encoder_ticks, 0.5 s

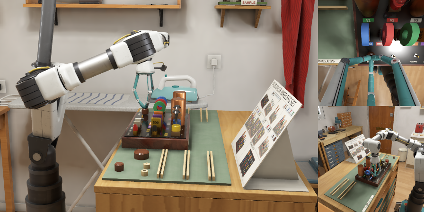R joints 121 -6 -93 82 -67 88 27, 396 226 101, 0 0 -100, -50 -87 0, 0, tips 0 -6 201, 5 4 201, -5 3 201. Torso joints 238. Base. Camera 610 -1575 527, -8 97 -23, 100 9 1
3428,1978,991,2982,1289,3052,2359,0,0,-6,201,5,4,201,-5,3,201,238,0,0,2048

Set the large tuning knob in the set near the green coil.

3433,1981,998,2983,1294,3058,2359,0,0,-7,199,6,3,199,-5,3,200,239,0,0,2048
